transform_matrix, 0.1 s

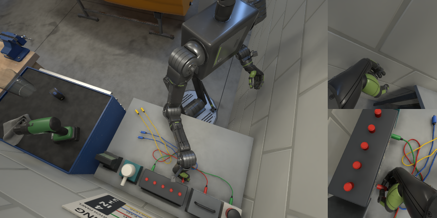R 401 -506 31, 70 -7 -71, -69 -34 -64, 1, tips 16 35 106, 19 57 108, 6 45 63, -10 44 56, -22 42 51. L 274 185 80, 61 -66 -45, -66 -73 18, 27, tips 15 -26 124, 21 -68 126, 4 -68 126, -12 -68 122, -28 -71 109. Base. Camera 346 -519 954, -34 19 -92, 62 78 -7
right matrix: 0.194 -0.688 0.699 0.401 -0.938 -0.339 -0.074 -0.506 0.288 -0.641 -0.711 0.031; gripper: 0.001; thumb: 0.016 0.035 0.106; index: 0.019 0.057 0.108; middle: 0.006 0.045 0.063; ring: -0.010 0.044 0.056; little: -0.022 0.042 0.051
left matrix: 0.447 -0.656 0.608 0.274 -0.180 -0.732 -0.657 0.185 0.876 0.185 -0.445 0.080; gripper: 0.027; thumb: 0.015 -0.026 0.124; index: 0.021 -0.068 0.126; middle: 0.004 -0.068 0.126; ring: -0.012 -0.068 0.122; little: -0.028 -0.071 0.109
base: 0.000 0.000 0.000

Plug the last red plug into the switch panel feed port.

right matrix: 0.193 -0.687 0.700 0.402 -0.937 -0.340 -0.075 -0.507 0.290 -0.642 -0.710 0.032; gripper: 0.000; thumb: 0.020 0.054 0.094; index: 0.022 0.038 0.095; middle: 0.007 0.044 0.062; ring: -0.011 0.044 0.056
left matrix: 0.447 -0.656 0.608 0.274 -0.179 -0.732 -0.658 0.185 0.876 0.185 -0.445 0.080; index: 0.021 -0.069 0.125; middle: 0.004 -0.067 0.125; little: -0.027 -0.070 0.109
